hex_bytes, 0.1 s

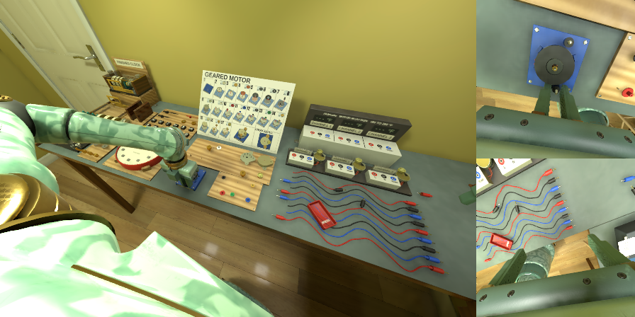R 526 297 127, 0 100 0, 87 0 -49, 110. L -193 504 329, 0 100 0, 94 0 -33, 17. Base. Camera 529, 0 74 67, 100 0 0

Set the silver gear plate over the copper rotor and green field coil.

8008008008008008000008058007D4800800800C40800800800
